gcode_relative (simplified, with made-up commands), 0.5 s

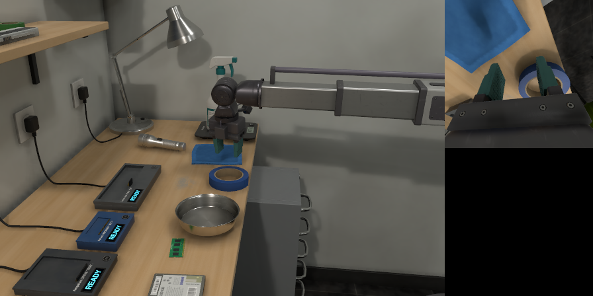R 746 -266 65, -7 -11 -99, -83 56 0, 52. Base. Camera 895 901 553, -10 -92 -38, -99 11 0

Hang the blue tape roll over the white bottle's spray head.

G91 G1 X-10.5 Y46.4 Z5.5 A16.9 B-11.1 C-6.0 S51.5
